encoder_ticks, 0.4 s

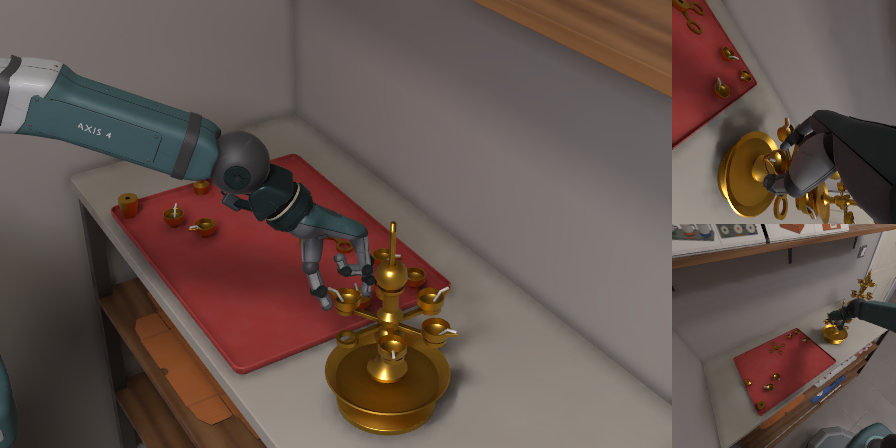R joints 31 9 103 25 -32, 542 -294 155, -2 -36 -93, 99 -10 1, 27, tips 15 18 124, 15 76 125, 6 44 68. Torso joints 491. Base. Camera -29 -1129 930, 46 70 -55, 83 -55 0
2400,2154,3220,2335,1686,27,15,18,124,15,76,125,6,44,68,491,0,0,2048

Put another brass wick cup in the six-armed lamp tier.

2393,2162,3161,2388,1718,27,15,17,124,15,76,125,6,43,74,491,0,0,2048
